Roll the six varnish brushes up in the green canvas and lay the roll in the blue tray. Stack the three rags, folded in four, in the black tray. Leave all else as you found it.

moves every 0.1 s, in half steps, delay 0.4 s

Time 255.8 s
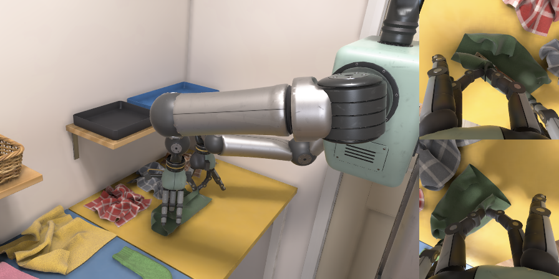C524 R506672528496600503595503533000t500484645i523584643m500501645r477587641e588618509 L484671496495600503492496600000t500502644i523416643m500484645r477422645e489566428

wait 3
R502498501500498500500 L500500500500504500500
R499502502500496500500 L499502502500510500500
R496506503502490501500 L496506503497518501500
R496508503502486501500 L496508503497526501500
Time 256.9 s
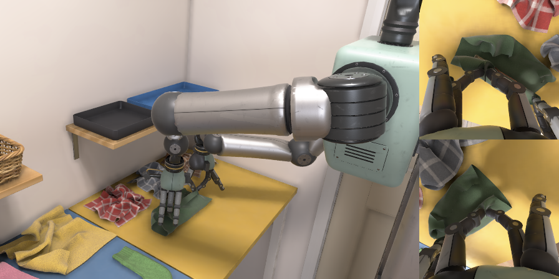C524 R505673529495600503592503539000t500484645i523584643m500501645r477587641e587618507 L483673497496600503505498600000t500502644i523416643m500484645r477422645e490566430

R498510504502480501500 L496510503499534502500t500491496m500511497
R498512504502478501500 L497510501499534502500
R499512502500480500500 L499508502499532502500
R500510500500482500500 L498508499499528502500t500490495m500513495
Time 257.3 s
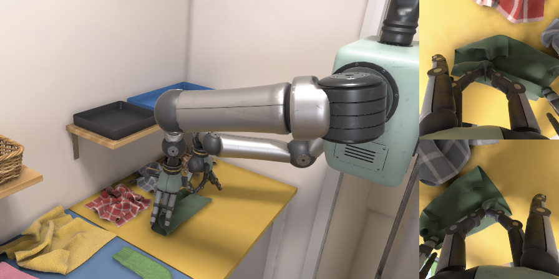C524 R504676530496600503585502552000t500484645i523584643m500501645r477587641e586618504 L482675498496600503530499595000t500502644i523416643m500484645r477422645e491565433

R502506501502486501500 L498506499499522502500t500491496m500512496
R501502503502492501500 L500502500499514502500
L502500501500506500500
hold
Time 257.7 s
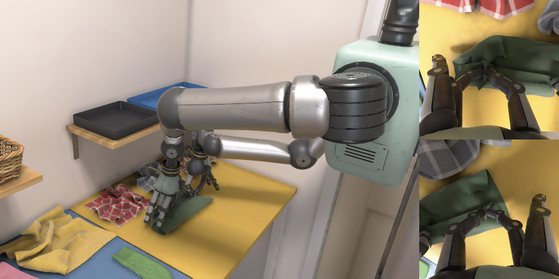C524 R503679531495600502577502563000t500484645i523584643m500501645r477587641e586618503 L481677499496600503550500587000t500502645i523416643m500484645r477422645e492565434

R503498499 Lt500490495
hold
hold
hold
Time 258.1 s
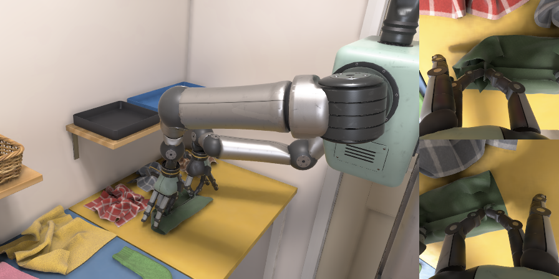C524 R503679531495600503574502567000t500484645i523584643m500501645r477587641e586619502 L480678499496600503558500582000t500502645i523416643m500484645r477422645e492564435

hold
hold
R503498499501498498500
hold
R503498499500500500500
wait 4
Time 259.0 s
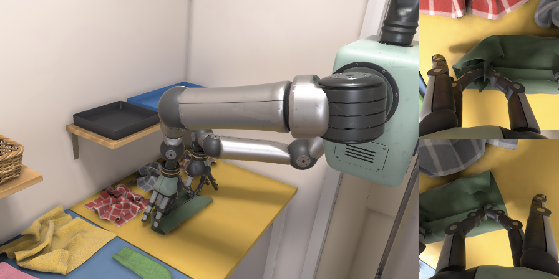C524 R503679531496600503573501568000t500484645i523585643m500501645r477587641e586619502 L481678499496600503558500582000t500502645i523416643m500484645r477422645e492565435

hold
Rt500510496i500505497m500490495r500502499 Lt500493496m500510496r500498499
R502498501t500501498i500507496m500504499r500507495 Lt500506499i500488492m500502499r500489494
Rt500490499i500513491m500521501r500510492 Lt500522501i500484488m500491501r500486492
Rt500485500i500515488m500527501r500508494 Lt500527500i500484488m500487501r500483489
Rt500485500i500513489m500524501r500508494 L501498498t500525500i500490492m500486501r500485489
Rt500490500r500505496 Lt500515500i500493494m500492501r500488491
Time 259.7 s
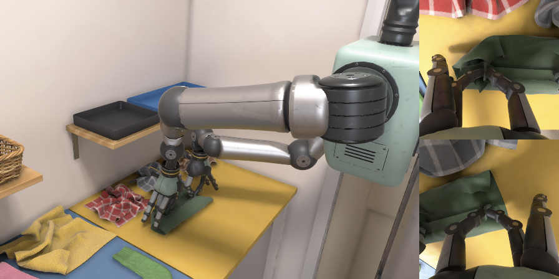C524 R503679531496600503573501568000t500484645i523587641m500502645r477590640e586619502 L481678499496600503558500582001t500503645i523414642m500485645r477420644e492565435

Ri500507494m500506500r500504497 Lr500493495
Rt500498500i500507494r500505496 Lr500496497
Ri500504496r500505495
hold
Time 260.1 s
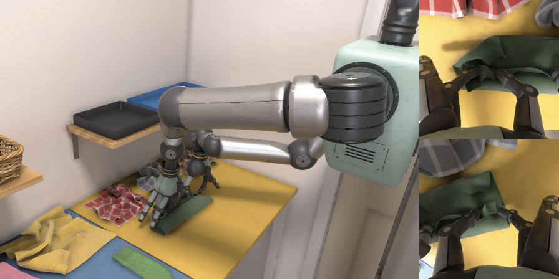C524 R503679531496600503573501568038t500471645i523598633m500527646r477597634e586619502 L480678499496600503558500582038t500528645i523400631m500472646r477401632e492565435

R501500498r500503497 L501500498
R500500500r500502498
Lr500498498
L500498500
